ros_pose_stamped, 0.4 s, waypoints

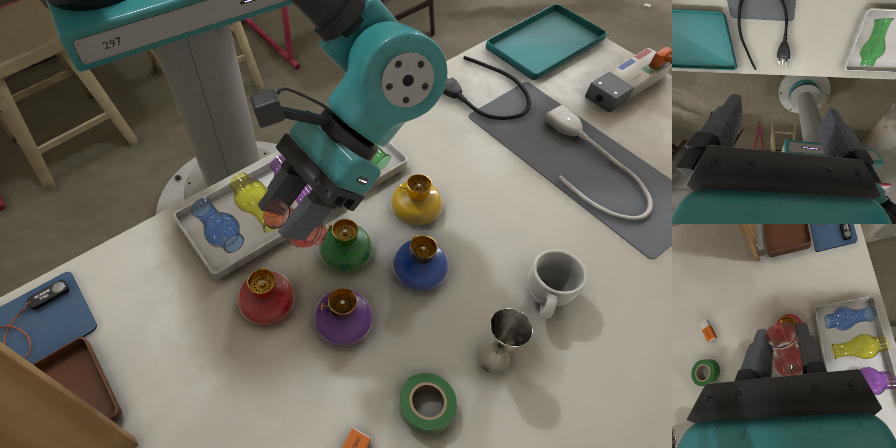R 718 -68 144, 11 -75 -65, -99 -13 -1, 33. L 492 309 237, 0 0 -100, 0 -100 0, 94. Camera 1047 -163 599, -53 24 -82, 46 89 -3
right_pose: {position: {x: 0.7180, y: -0.0684, z: 0.1440}, orientation: {x: 0.683, y: -0.598, z: 0.318, w: 0.274}}
right_gripper: {position: 0.0326}
left_pose: {position: {x: 0.4922, y: 0.3088, z: 0.2366}, orientation: {x: 1.000, y: 0.000, z: 0.000, w: 0.000}}
left_gripper: {position: 0.0940}

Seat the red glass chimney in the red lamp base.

right_pose: {position: {x: 0.7257, y: -0.1204, z: 0.1325}, orientation: {x: 0.640, y: -0.564, z: 0.393, w: 0.342}}
right_gripper: {position: 0.0005}
left_pose: {position: {x: 0.4923, y: 0.3088, z: 0.2365}, orientation: {x: 1.000, y: 0.000, z: 0.000, w: 0.000}}
